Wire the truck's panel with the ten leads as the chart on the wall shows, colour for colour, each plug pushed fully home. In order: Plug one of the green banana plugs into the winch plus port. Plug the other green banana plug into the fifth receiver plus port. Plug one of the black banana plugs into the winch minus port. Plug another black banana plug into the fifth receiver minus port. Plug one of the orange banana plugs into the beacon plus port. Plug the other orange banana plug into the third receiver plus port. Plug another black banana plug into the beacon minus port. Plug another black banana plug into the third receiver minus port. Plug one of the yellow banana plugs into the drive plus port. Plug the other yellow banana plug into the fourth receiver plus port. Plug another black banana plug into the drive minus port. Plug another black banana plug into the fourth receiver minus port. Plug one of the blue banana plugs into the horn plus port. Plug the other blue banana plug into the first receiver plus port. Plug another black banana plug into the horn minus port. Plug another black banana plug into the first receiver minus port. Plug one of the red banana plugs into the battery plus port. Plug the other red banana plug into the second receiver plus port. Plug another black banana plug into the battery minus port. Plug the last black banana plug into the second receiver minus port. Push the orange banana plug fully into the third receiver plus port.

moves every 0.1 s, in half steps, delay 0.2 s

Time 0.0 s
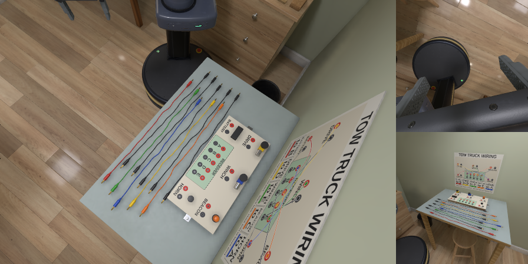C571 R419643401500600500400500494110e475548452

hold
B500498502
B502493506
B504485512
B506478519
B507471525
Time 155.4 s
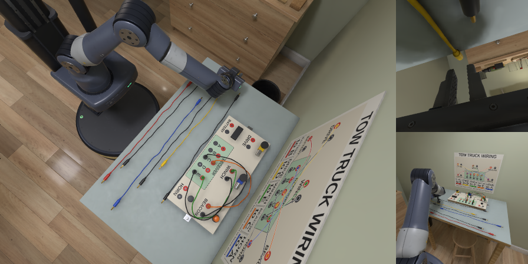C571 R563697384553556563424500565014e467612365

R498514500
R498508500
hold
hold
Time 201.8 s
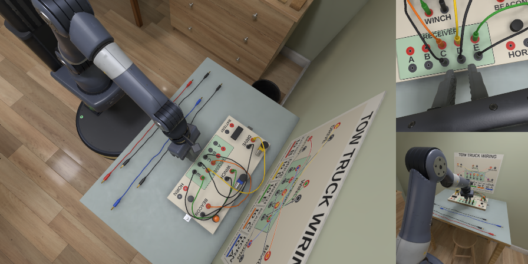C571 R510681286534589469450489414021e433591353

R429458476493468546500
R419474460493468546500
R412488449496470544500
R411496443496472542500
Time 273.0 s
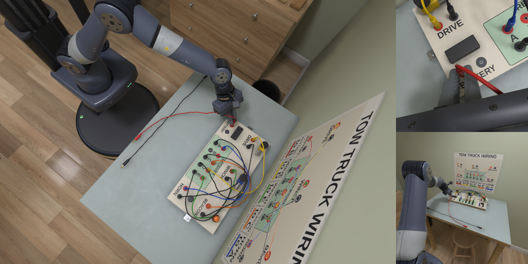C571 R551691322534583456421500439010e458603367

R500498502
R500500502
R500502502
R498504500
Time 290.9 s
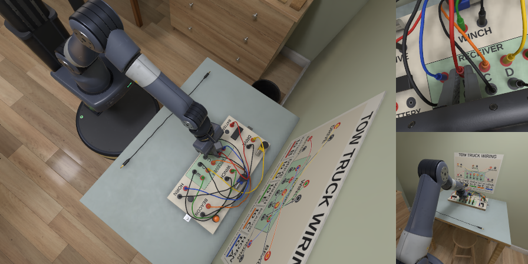C571 R535693290545582465439500421010e448601350

R498506502
R498504502
R500504502
hold
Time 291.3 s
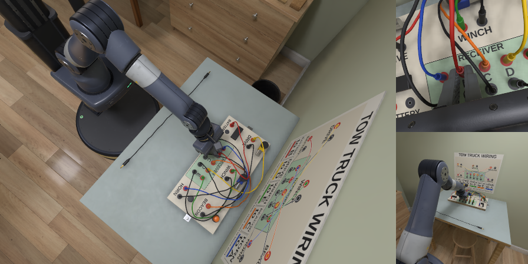C571 R535694290545582466439500421010e448601350

R500504502
R498506500
R498506500500500500500
R498508500
hold
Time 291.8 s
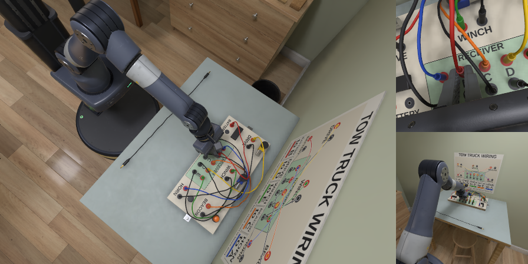C571 R535694290545582466439500421010e449601350

R500508500
R500510500500500500500
hold
R498508500
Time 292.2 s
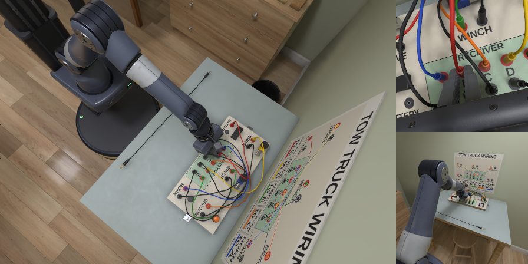C571 R535694290545582465439500421010e449601350

hold
R500500500500500500500
hold
hold
hold
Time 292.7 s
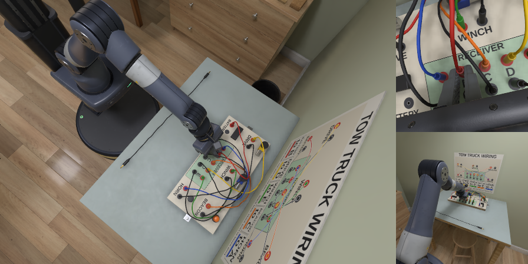C571 R535694290546582465439500421010e448601350

hold
R498500500502500500500
R498504500504500501500
R498508500504500501500
R498514502504500503500
R498520502
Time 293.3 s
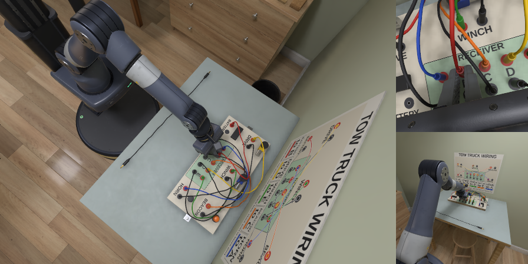C571 R535694290545582466439500421010e449601350

R498524502503500505500
R498526502
R498522502
R498522502503500505500
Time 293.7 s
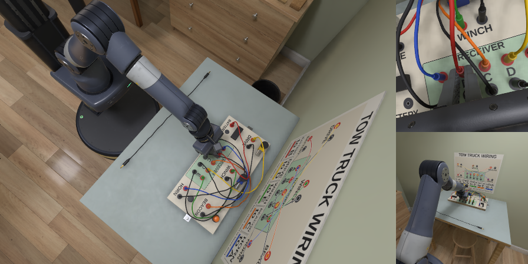C571 R535696290545583466439501421011e449602349

hold
R498514502504500503500
R498506502502500502500
R498500502
R498498502500500500500
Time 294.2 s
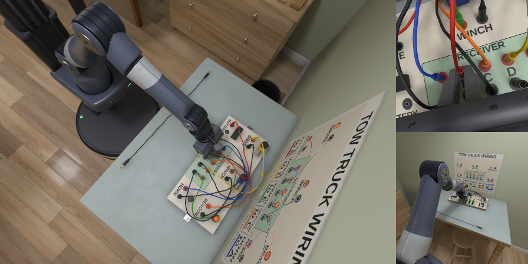C571 R535696290545583466439501421010e449602349

R498496502
hold
hold
R498498500
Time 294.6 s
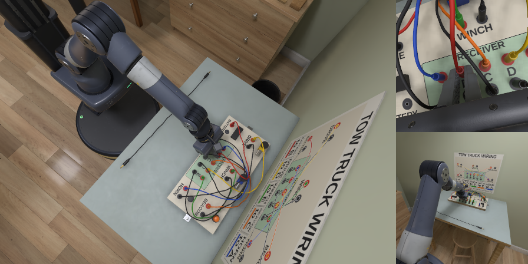C571 R535696290545583466439500421010e449602349

R498500500500500498511
hold
hold
hold
R498496502
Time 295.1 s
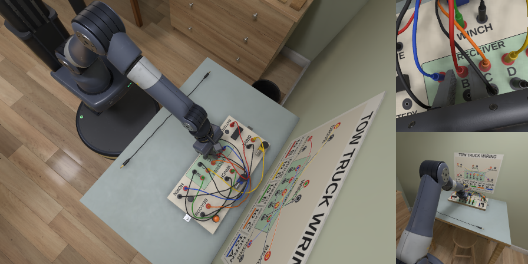C571 R535696290545583466439501421021e449602349

R493482505
R484464512502502500500
R475444519514510502500
R471428522528518504500
R466418525538526505500
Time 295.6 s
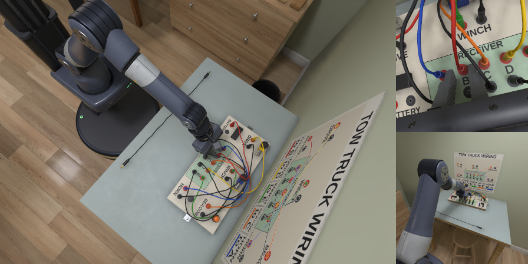C571 R534692291545583466439501421021e447600351

R465416533544532504500
R470426550548534505500
R478442568548534507507
R486462585546532507500
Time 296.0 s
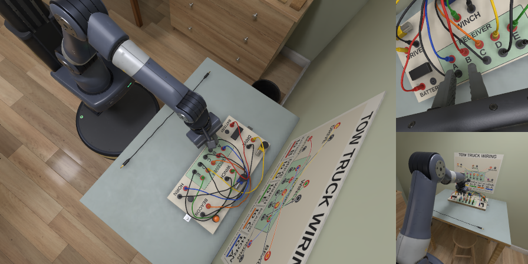C571 R527676297538591481425518436021e440594354

R493476602544530506500
R498488609542528506500
R502496609540528506500
R502500611540528504500
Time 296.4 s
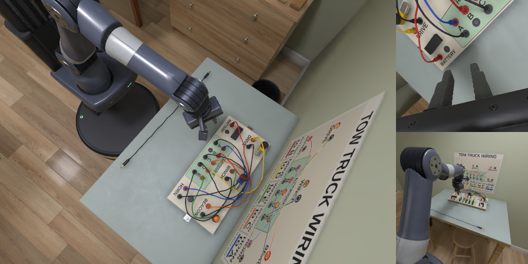C571 R524667314532595504412531465028e437591357

R502500611540526504500
R502498609538526505500
R504498610538526505500
R504500612540526504500
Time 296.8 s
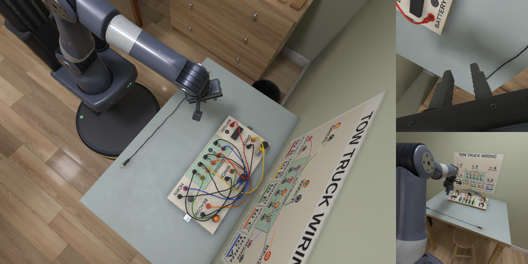C571 R525666338532591525406534494028e435589363

R502500609540528504500
R503502607540528504500
R503510607540528504500
R503530593542530506500
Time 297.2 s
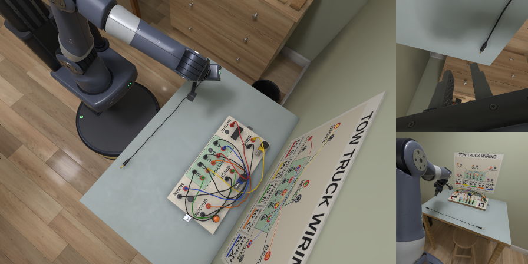C571 R526666362536583543407529522028e433587368

R501552575546532505500
R500576544544530504500
R498590516538526503500
R498584500526520504500
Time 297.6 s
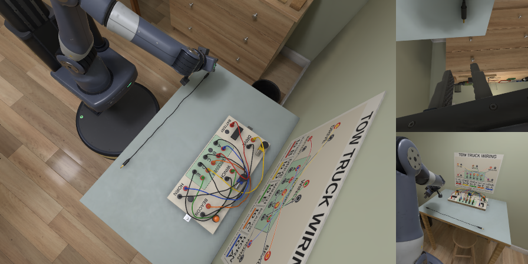C571 R527673383544568558414514549028e434587371

R498572498514512502500
R498554500506504501500
R498536500
R498518500
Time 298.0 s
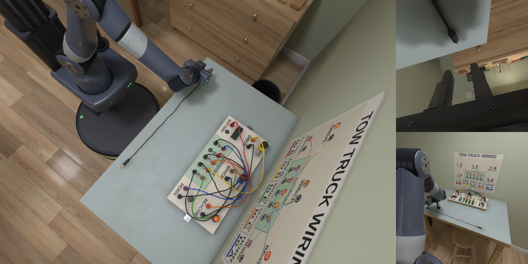C571 R527690385552557564422500563028e445593366

hold
hold
hold
R498506500500500498485
